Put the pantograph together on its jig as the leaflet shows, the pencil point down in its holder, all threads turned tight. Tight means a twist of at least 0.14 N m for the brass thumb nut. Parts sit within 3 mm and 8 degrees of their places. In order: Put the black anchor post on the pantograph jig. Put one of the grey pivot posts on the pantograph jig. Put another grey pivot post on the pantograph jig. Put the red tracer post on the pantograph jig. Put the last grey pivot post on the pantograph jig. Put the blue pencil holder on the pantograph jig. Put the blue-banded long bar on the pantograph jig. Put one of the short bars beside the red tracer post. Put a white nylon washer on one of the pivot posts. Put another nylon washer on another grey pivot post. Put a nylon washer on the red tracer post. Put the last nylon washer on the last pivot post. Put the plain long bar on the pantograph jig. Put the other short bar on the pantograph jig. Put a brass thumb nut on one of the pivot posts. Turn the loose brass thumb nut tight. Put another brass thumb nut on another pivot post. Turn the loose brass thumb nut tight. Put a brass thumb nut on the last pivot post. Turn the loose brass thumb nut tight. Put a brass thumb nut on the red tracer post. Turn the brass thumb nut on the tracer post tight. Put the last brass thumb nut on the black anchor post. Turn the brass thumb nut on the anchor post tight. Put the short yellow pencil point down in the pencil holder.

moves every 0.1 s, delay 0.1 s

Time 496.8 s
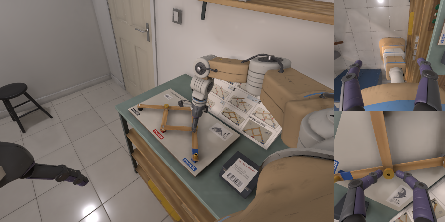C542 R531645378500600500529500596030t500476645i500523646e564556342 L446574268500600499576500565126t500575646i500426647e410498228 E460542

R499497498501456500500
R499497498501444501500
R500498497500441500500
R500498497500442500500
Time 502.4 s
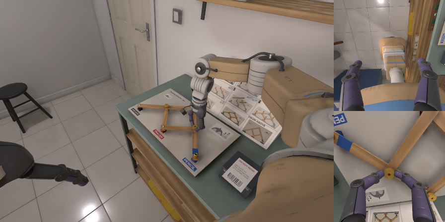C542 R531644378500600500476500597019t500481645i500518646e565555342 L446574268500600499576500565126t500575646i500426647e410498228 E460542

R500498498500557500500
R500498498501536500500
hold
hold
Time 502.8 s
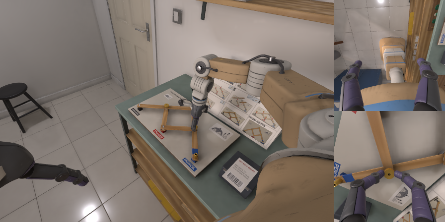C542 R531644378500600500539500592019t500481645i500518646e565557342 L446574268500600499576500565126t500575646i500426647e410498228 E460542

R500498498500500500500
hold
Rt500504499i500494498
Rt500501500i500498500
Rt500499500i500501500
Rt500497500i500503500
Rt500496500i500504500
hold
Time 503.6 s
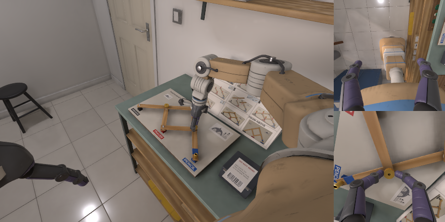C542 R531644378500600500540500592025t500478645i500520646e565557342 L446574268500600499576500565126t500575646i500426647e410498228 E460542

Ri500503500
Rt500499500i500502500
R500498498500496500500i500502500
R500498498500475500500t500499500e496496502
R500498498500453500500
